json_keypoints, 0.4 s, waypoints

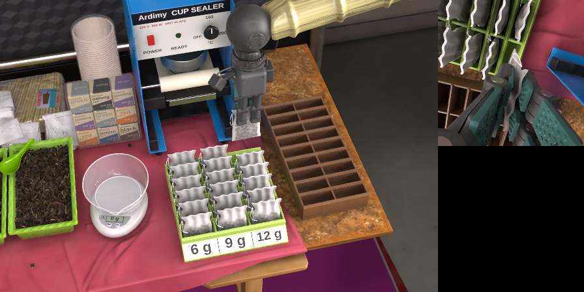R 723 -315 177, 1 0 -100, 66 -75 1, 8. Base. Camera 235 641 1274, 34 -58 -74, -87 -48 -2
{"arm": {"points": [721.5, -314.1, 296.8, 713.6, -304.2, 176.7, 732.0, -325.0, 177.0]}, "base": [0.0, 0.0, 0.000]}

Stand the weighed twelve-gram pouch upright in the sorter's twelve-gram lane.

{"arm": {"points": [721.1, -315.4, 247.5, 714.0, -306.4, 127.4, 730.9, -325.5, 127.6]}, "base": [0.0, 0.1, 0.000]}
